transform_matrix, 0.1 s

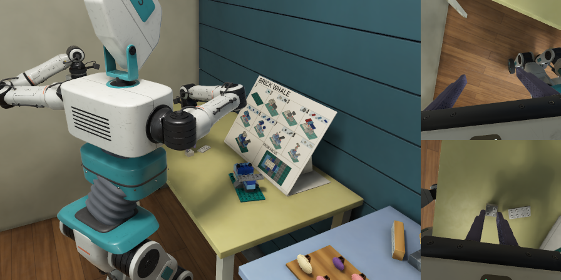R 462 50 829, 0 0 -100, 94 -33 0, 29. L 219 439 973, 0 0 -100, 0 -100 0, 128. Base. Camera -633 -813 1569, 74 50 -45, 57 -82 1
right matrix: 0.328 0.945 0.003 0.462 0.945 -0.328 0.001 0.050 0.002 0.002 -1.000 0.829; gripper: 0.029
left matrix: 1.000 0.002 0.000 0.219 0.002 -1.000 -0.002 0.439 0.000 0.002 -1.000 0.973; gripper: 0.128
base: 0.000 0.000 0.000

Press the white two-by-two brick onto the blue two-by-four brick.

right matrix: 0.328 0.945 0.005 0.464 0.945 -0.328 0.004 0.053 0.005 0.004 -1.000 0.814
left matrix: 1.000 0.002 0.000 0.220 0.002 -1.000 -0.002 0.439 0.000 0.002 -1.000 0.973
